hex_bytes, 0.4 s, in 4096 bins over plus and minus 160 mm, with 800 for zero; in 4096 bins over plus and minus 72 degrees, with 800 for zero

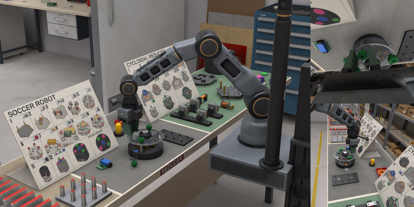R -110 806 1733, 0 100 0, 58 0 81, 30. Base. Camera 899, -1 37 93, 100 2 0

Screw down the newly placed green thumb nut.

8047FE80680C7FF259AF7800800800
